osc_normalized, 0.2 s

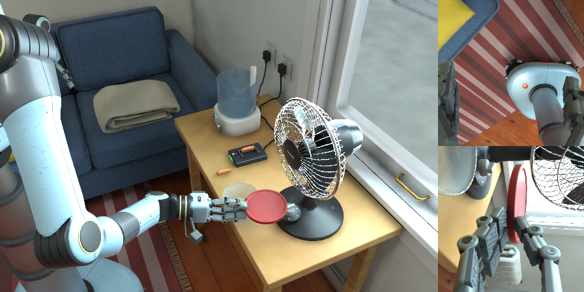R 229 -590 117, 45 -88 -16, 7 -14 99, 10. L 500 241 183, 0 0 -100, 0 -100 0, 104. Camera -394 -803 895, 70 31 -65, 38 -93 -4

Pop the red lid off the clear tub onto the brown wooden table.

[-0.108, -0.194, -0.097, 0.040, 0.022, -0.212, 1.00, 0.000, 0.000, 0.000, 0.000, 0.000, 0.000, -1.00]
